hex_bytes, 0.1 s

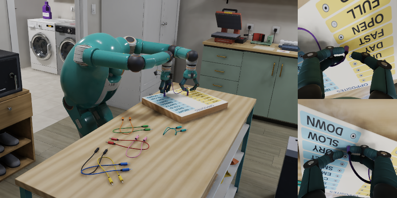R 134 635 1807, 0 100 -1, 47 1 88, 13, tips 0 -17 130, 12 13 130, -12 13 130. L 293 631 1850, 0 100 1, 98 0 20, 14, tips 0 17 130, 12 -14 130, -12 -14 130. Base. Camera 705, 2 35 94, 100 -6 0

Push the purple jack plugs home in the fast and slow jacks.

8008027DE800800800C1A8008008008008008008008008007FF8017EB800800800C50800800800800800800800800800800800800
